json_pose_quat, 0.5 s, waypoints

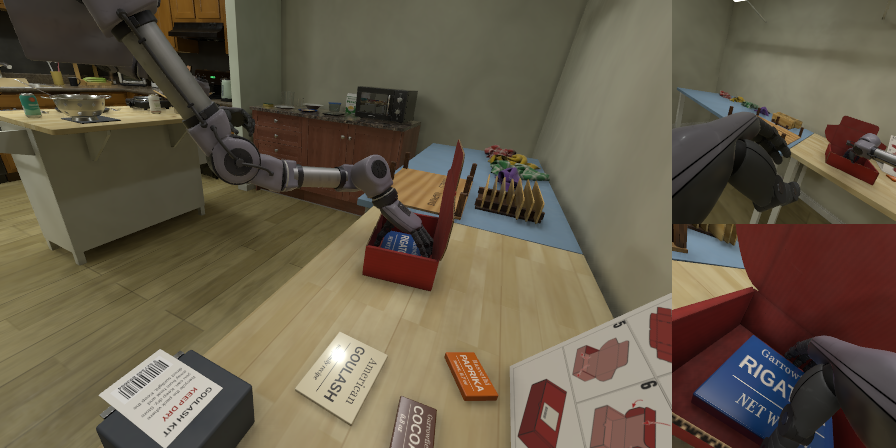R 589 -408 845, 0 0 -100, 64 -77 0, 96, tips 15 -18 120, 27 114 120, 5 111 123, -17 112 118, -41 108 99. L 380 251 1046, 6 -86 -50, -96 9 -26, 33, tips 15 -23 124, 23 -71 125, 5 -71 125, -13 -71 122, -33 -72 109. Base. Camera 47 -885 1241, 51 74 -44, 84 -53 7
{"right": {"position": [0.589, -0.408, 0.845], "rotation": [0.002, 0.940, 0.342, 0.000], "gripper": 0.096, "thumb": [0.015, -0.018, 0.120], "index": [0.027, 0.114, 0.120], "middle": [0.005, 0.111, 0.123], "ring": [-0.017, 0.112, 0.118], "little": [-0.041, 0.108, 0.099]}, "left": {"position": [0.380, 0.251, 1.046], "rotation": [0.282, 0.535, -0.681, 0.412], "gripper": 0.033, "thumb": [0.015, -0.023, 0.124], "index": [0.023, -0.071, 0.125], "middle": [0.005, -0.071, 0.125], "ring": [-0.013, -0.071, 0.122], "little": [-0.033, -0.072, 0.109]}, "base": [0.000, 0.000, 0.000]}

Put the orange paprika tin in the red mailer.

{"right": {"position": [0.588, -0.407, 0.885], "thumb": [0.015, -0.018, 0.121], "index": [0.027, 0.110, 0.122], "middle": [0.005, 0.111, 0.122], "ring": [-0.017, 0.112, 0.119], "little": [-0.041, 0.106, 0.099]}, "left": {"little": [-0.033, -0.071, 0.109]}}
